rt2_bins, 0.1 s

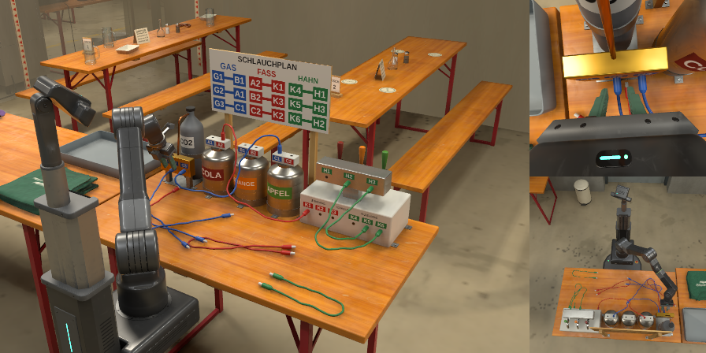R 687 421 111, 42 0 -91, 1 -100 0, 34. Base. Camera -946 -1060 1099, 76 48 -43, 53 -85 -1

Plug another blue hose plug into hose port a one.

0 111 123 137 128 128 128 175 128 128 128
